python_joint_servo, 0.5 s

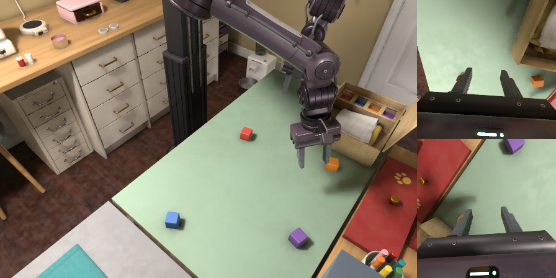R joints 95 40 -124 81 -50 0 -2, 588 -270 145, 22 1 -98, -70 -70 -16, 55. L joints 80 13 -102 91 -68 -8 81, 414 -41 147, -2 -14 -99, 100 6 -3, 55. Torso joints 858. Base. Camera 688 -844 759, -44 54 -72, 79 62 -1
right.servo_j([1.650, 0.697, -2.171, 1.410, -0.865, -0.004, -0.030])
right.gripper.move(0.055)
left.servo_j([1.389, 0.220, -1.779, 1.593, -1.191, -0.138, 1.407])
left.gripper.move(0.055)
torso.move(0.858)
base.move(0.000, 0.000, 0.000)

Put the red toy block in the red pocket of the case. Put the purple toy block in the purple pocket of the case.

right.servo_j([1.586, 0.727, -2.192, 1.244, -0.805, 0.037, -0.410])
left.servo_j([1.322, 0.057, -1.787, 1.530, -1.184, -0.217, 1.539])
